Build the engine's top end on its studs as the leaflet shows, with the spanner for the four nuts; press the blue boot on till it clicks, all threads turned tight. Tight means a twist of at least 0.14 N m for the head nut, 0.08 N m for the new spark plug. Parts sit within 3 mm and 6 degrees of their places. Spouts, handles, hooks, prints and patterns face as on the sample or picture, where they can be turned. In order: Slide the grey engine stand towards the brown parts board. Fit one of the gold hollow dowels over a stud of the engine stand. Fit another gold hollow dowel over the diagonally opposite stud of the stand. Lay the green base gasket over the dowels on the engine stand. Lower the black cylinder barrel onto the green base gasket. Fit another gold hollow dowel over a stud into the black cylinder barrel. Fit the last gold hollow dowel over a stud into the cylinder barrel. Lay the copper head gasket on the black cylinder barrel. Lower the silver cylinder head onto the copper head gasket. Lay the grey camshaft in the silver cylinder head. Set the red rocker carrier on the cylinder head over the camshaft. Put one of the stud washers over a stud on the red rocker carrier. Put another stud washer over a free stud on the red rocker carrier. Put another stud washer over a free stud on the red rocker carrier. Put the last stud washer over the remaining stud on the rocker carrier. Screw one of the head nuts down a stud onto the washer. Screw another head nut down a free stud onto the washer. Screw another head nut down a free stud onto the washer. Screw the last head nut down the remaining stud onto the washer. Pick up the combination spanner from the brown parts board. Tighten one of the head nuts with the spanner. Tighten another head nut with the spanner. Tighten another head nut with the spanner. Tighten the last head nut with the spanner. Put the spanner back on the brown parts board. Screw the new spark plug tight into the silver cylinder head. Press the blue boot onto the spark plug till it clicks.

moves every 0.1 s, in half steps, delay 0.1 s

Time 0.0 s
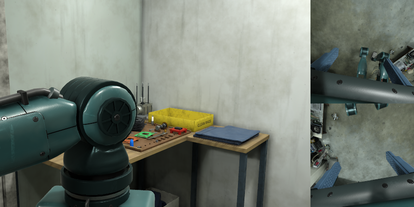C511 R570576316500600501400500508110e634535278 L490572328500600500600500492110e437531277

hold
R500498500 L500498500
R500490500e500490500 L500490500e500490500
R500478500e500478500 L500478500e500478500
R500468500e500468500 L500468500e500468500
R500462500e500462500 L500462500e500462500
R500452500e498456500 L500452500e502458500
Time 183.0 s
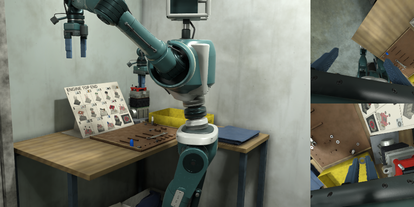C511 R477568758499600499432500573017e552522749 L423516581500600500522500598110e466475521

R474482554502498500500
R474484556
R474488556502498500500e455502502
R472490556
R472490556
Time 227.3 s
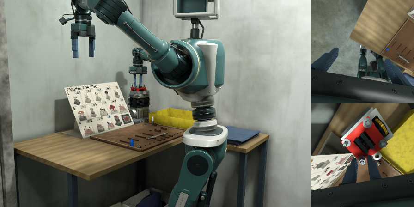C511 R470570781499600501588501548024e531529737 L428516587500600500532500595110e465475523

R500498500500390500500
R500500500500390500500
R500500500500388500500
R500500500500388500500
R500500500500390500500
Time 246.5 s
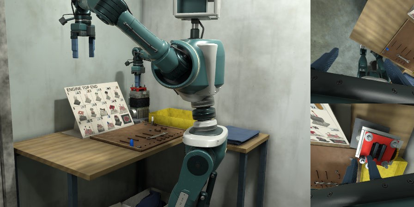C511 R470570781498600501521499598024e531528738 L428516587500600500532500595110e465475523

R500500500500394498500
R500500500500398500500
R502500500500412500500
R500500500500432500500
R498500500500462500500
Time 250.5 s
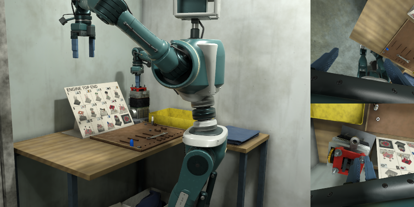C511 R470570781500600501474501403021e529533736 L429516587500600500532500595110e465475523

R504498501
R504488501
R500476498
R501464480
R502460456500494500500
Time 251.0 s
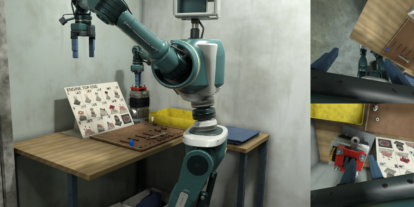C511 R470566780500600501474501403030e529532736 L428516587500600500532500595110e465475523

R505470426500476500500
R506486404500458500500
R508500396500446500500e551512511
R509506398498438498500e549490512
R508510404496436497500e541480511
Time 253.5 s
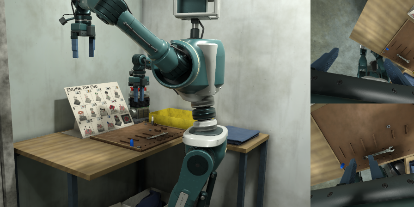C511 R478578684499600499565501576030e532541736 L428516587500600500532500595110e465475523

R504524440500438500500e460502483
R505526438500438500500e459514479
R505528436500436500500
R505530438500436500500
R505534438498438500500
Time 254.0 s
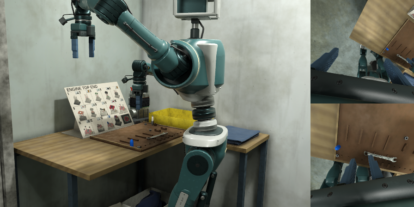C511 R479586666499600500505500600030e519544729 L428516587500600500532500595110e465475523

R503536436498438500500
R503540434500438500500
R506546432500438500500
R506552430500438500500
R506562432500438500500
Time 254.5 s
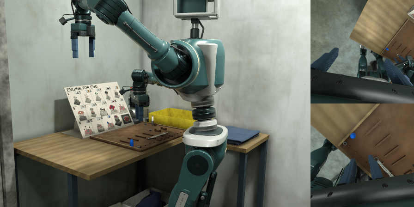C511 R481598648500600500449500586030e508551718 L428516587500600500532500595110e465475523

R505570434500440502500
R505572448498452502500
R502566466498466500500
R501554482500478500500
R499542492500488500500
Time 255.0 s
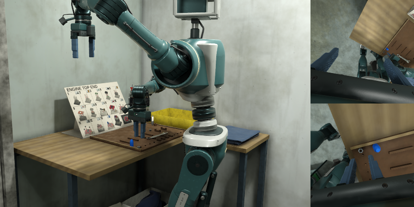C511 R482616636499600500420500559030e504558708 L428516587500600500532500595110e465475523

R501522496
hold
R500500500
hold
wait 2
R498508500500500500492
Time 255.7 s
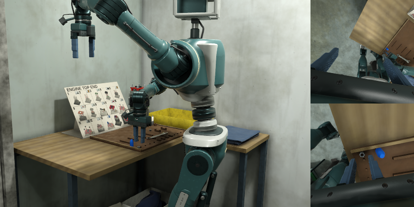C511 R482619635499600500419500558030e504559707 L428516587500600500532500595110e465475523

R498518502
R500524502
R500524500
R500522498
R500518500
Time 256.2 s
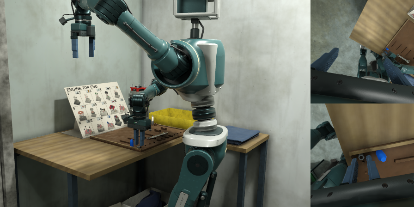C511 R481623635499600500418500558022e505561707 L428516587500600500532500595110e465475523

R500510502
hold
R500500500
hold
R500500498500500500478
hold
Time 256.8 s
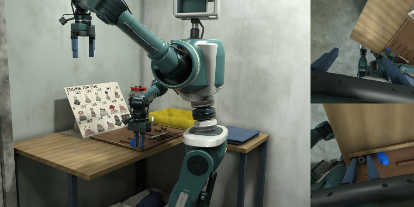C511 R481626635499600500419500558021e505562707 L428516587500600500532500595110e465475523

R500500500
hold
hold
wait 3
R500498500
R500488500
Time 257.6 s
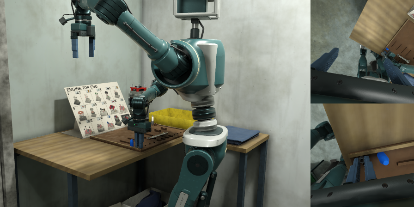C511 R481626635499600500419500558012e505562707 L428516587500600500532500595110e465475523

R500474500
R499458504
R498444510
R500428524500496500500
R501416541500492500500
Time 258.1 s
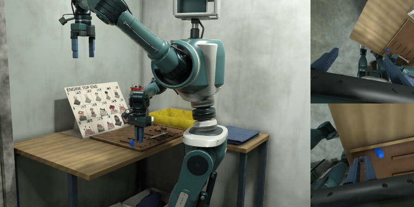C511 R481615637499600499418500558012e504556710 L428516587500600500532500595110e465475523

R500414559500490500500
R499418575500488500500
R499426587500486498500
R500434593500486498500
R502440598500484500500
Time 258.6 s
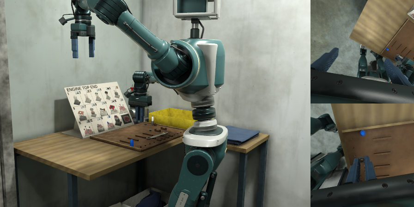C511 R481593656499600499412500548012e514541727 L428516587500600501532500595110e465475523

R501446602502482500500
R499452603502482500500
R498456605500482498500
R500460608500480498500
R499462609502478500500e579464526
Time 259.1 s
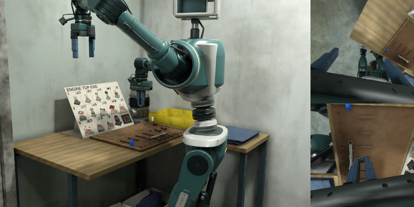C511 R481581681499600499406499535012e531532737 L428516587500600501532500595110e465475523

R501466610502478500500
R499468611500478500500
R499470611500480500500
R499472611502480500500
R499474611502478500500
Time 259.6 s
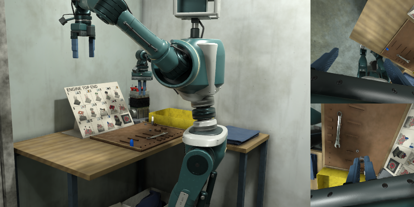C511 R481571711499600499401499516012e550525742 L428516587500600500532500595110e465475523

R501476614502478500500
R501478614502480500500
R501480614502480500500
R499482613502480500500
R499484613502482500500
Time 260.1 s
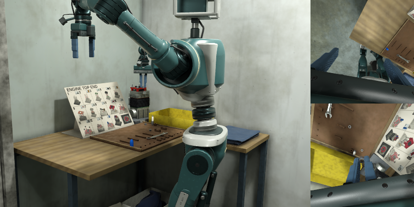C511 R481565741499600500400499497012e556523742 L429516587500600501532500595110e465475523

R499488613502482498500
R498490615502484498500
R496492615502484500500
R497494613502486500500e446486495
R499500603502490500500
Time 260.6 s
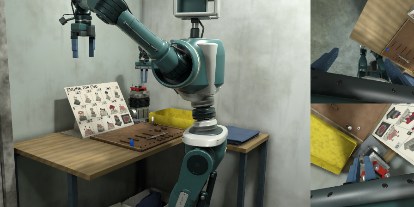C511 R481561775499600500402499481012e545521741 L428516587500600500532500595110e465475523

R499506589502492500500
R498514560
R498514536
R497510516
hold
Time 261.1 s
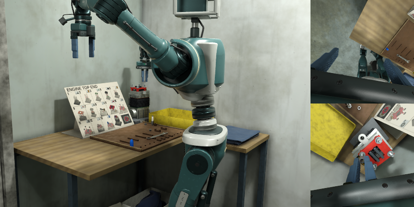C511 R481564793499600500403499476012e533519739 L428516587500600500532500595110e465474523

hold
hold
hold
R500504500
R500508500500498502500
R498510500499498504500
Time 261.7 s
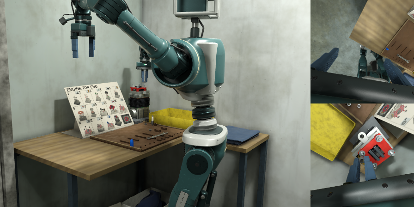C511 R480564793499600501403499476012e533519739 L428516587500600500532500595110e465474523

R500510500497500506500
R500510500
R500510500
R500510500
R500512500
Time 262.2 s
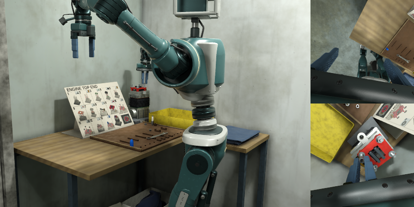C511 R480567793496600499403496476012e534521739 L428516587500600500532500595110e465474523

R500514500
R500514502
R500510502
R500508502
hold
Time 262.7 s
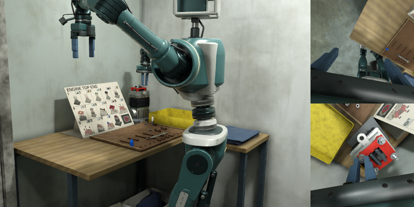C511 R480570793496600499403496476012e534522739 L429516587500600501532500595110e465474523

hold
R500502502500500500500
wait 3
R500502502500500500510
R498504502
hold
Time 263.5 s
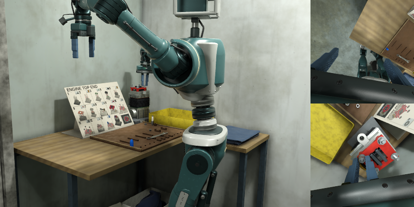C511 R480570793496600499403496476021e534522739 L428516587500600500532500595110e465474523

hold
R500500500
hold
R500498500
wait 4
R500498498
hold
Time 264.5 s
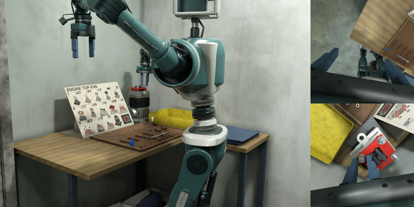C511 R480570793496600499403496476022e534522739 L428516587500600500532500595110e465474523

hold
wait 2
R500500500500496500500
R500500500500492500500
R500500498500484498500
R500500498503476496500
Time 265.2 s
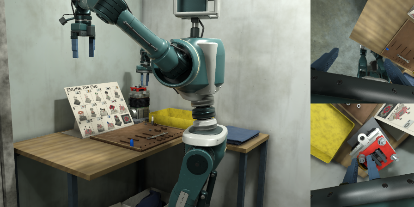C511 R480570793496600499404496472022e534522739 L428516587500600500532500595110e465474523

R498498498503472496500
R500498498502472498500
R500500498500478498500
R500500500500486498500
R498500500
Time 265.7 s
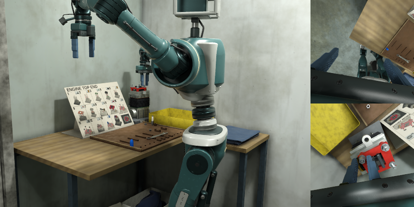C511 R480570792499600500413499450022e534522739 L429516587500600500532500595110e465474523

hold
hold
hold
R500500500500506500478
R500500500500518500500
R500500500500554500500
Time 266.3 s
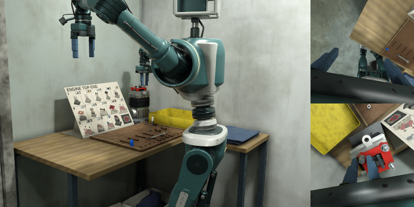C511 R480570792499600500413500451022e534522739 L428516587500600500532500595110e465474523

R498500500500590500500
R498500500500606500500
R498500500500610500500
R498500500502610500500
R496500499502612500500
